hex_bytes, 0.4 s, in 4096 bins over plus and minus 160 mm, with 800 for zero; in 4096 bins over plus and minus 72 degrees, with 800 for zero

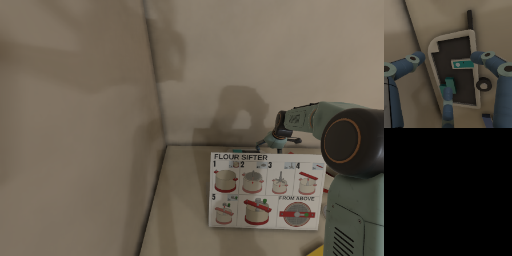R 413 521 507, 15 94 30, -67 32 -67, 80, tips 0 -48 147, 41 24 147, -41 24 147. Base. Camera 628, 0 59 80, 100 0 0

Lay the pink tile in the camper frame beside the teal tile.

C405CF611843868949700800800800800800800800800800800800800
